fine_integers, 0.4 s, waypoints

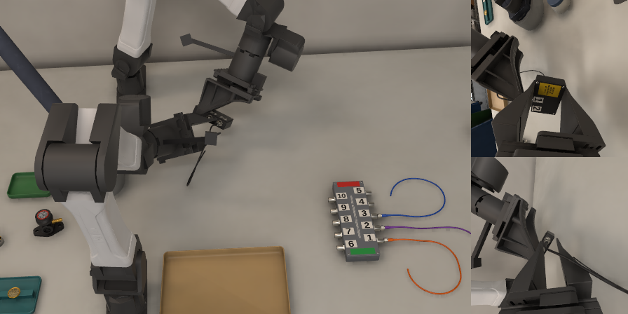R 243 16 109, 65 62 -43, 15 -67 -73, 25. L 230 89 100, -47 -40 -79, 33 75 -58, 49. Camera 226 -893 931, 4 71 -71, 99 -11 -4
24341,1638,10863,-21297,1935,-8869,2522,23033,8917,10026,-6542,-25774,7519,4926

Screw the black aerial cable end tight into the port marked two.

24487,2223,11034,-20979,1322,-9197,2213,23048,8915,10033,-6515,-25781,7520,3926
